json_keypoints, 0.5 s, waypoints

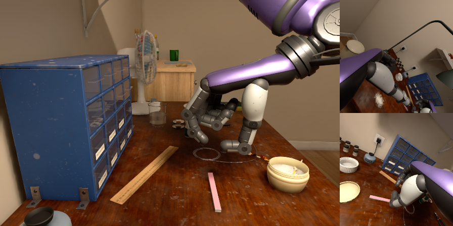R 619 -393 108, 18 -16 -97, 48 -85 23, 11, tips 29 55 196, 30 108 198, 11 76 129, -17 70 116, -37 68 105. L 763 63 261, -6 -99 -10, -96 3 29, 168, tips 26 18 216, 37 -182 218, 7 -183 219, -22 -184 213, -49 -181 180. Camera 1014 -103 338, -64 -71 -29, -74 67 0
{"right": {"points": [597.2, -373.9, 224.9, 611.8, -379.9, 104.9, 626.6, -406.2, 112.0], "thumb": [29.2, 54.7, 195.5], "index": [30.3, 107.7, 198.4], "middle": [10.7, 76.1, 129.4], "ring": [-17.3, 69.9, 115.6], "little": [-37.5, 67.9, 104.8]}, "left": {"points": [770.6, 181.7, 272.8, 673.3, 65.4, 288.4, 853.1, 59.6, 233.6], "thumb": [26.3, 18.5, 216.2], "index": [36.9, -182.3, 218.3], "middle": [7.0, -182.9, 219.3], "ring": [-21.9, -184.0, 212.8], "little": [-49.1, -180.7, 180.0]}}

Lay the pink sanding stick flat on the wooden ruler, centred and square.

{"right": {"points": [609.1, -353.0, 193.6, 619.0, -360.6, 73.6, 634.1, -379.8, 78.6], "thumb": [28.8, 58.5, 195.4], "index": [29.9, 106.1, 197.5], "middle": [11.1, 75.8, 129.6], "ring": [-17.2, 70.4, 115.2], "little": [-37.0, 68.6, 104.4]}, "left": {"points": [770.7, 181.8, 272.3, 673.2, 65.6, 288.1, 853.0, 59.5, 233.4]}}
